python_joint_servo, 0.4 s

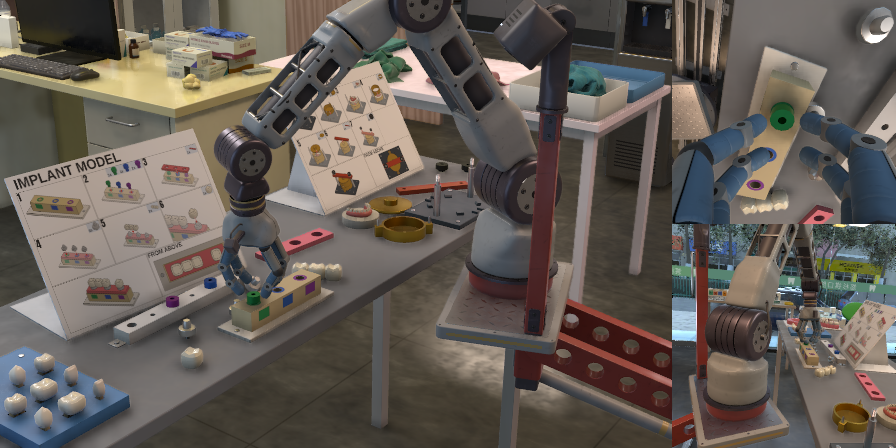R joints -40 27 107 -8 52 45, 699 305 74, 0 -15 -99, 100 1 0, 30, tips 19 -23 146, 18 23 147, -18 23 147, -18 -23 147. Torso joints 369. Base. Camera 82 1785 826, 28 -88 -37, -95 -30 0
arm.servo_j([-0.703, 0.480, 1.865, -0.143, 0.899, 0.790])
arm.gripper.move(0.030)
arm.move_thumb(0.019, -0.023, 0.146)
arm.move_index(0.018, 0.023, 0.147)
arm.move_middle(-0.018, 0.023, 0.147)
arm.move_ring(-0.018, -0.023, 0.147)
torso.move(0.369)
base.move(0.000, 0.000, 0.000)

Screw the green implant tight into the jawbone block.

arm.servo_j([-0.709, 0.451, 1.918, -0.198, 0.755, -0.146])
arm.move_middle(-0.018, 0.022, 0.147)
arm.move_ring(-0.018, -0.022, 0.146)
